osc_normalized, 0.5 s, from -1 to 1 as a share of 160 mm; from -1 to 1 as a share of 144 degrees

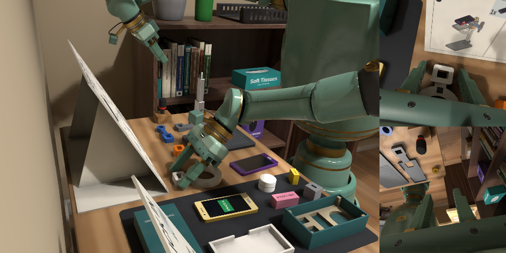R 484 -295 204, -60 1 -80, -1 -100 0, 36. L 575 82 19, 64 -6 -77, -9 -100 0, 56. Base. Camera 837 647 432, -40 -81 -42, -90 42 5

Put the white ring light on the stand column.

[0.000, 0.004, 0.002, 0.000, 0.000, 0.000, 0.34, 0.000, -0.002, -0.003, 0.000, 0.000, 0.000, 0.66, 0.000, 0.000, 0.000]
